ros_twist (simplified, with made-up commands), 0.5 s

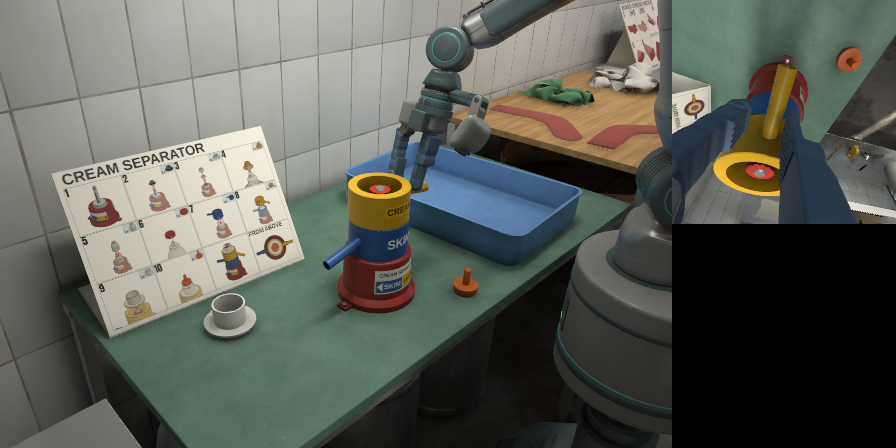R 451 232 211, 7 30 -95, -97 24 1, 36. Base. Camera 36 1102 637, 50 -73 -47, -83 -56 0

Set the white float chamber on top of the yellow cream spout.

twist: {linear: {x: 0.038, y: 0.092, z: 0.175}, angular: {x: 0.02, y: -0.01, z: -0.06}}
gripper: {position: 0.082}
cmd_vel: {linear: {x: 0.000, y: 0.000}, angular: {z: 0.000}}
